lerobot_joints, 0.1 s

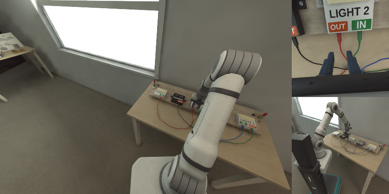R joints 30 34 105 0 41 0, 519 -264 917, 0 -1 -100, -49 -87 1, 27. Torso joints 516. Base. Camera 5 148 1551, 71 -2 -70, -2 -100 0
{"j1.pos": 29.7, "j2.pos": 34.4, "j3.pos": 104.7, "j4.pos": -0.5, "j5.pos": 40.6, "j6.pos": -0.3, "grip.pos": 25, "t1.pos": 515.9, "forward.pos": 0.0, "left.pos": 0.0, "turn_left.pos": 0.0}

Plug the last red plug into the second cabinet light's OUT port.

{"j1.pos": 29.8, "j2.pos": 30.4, "j3.pos": 107.7, "j4.pos": -0.3, "j5.pos": 41.9, "j6.pos": -0.3, "grip.pos": 58, "t1.pos": 515.7, "forward.pos": 0.1, "left.pos": 0.0, "turn_left.pos": 0.0}
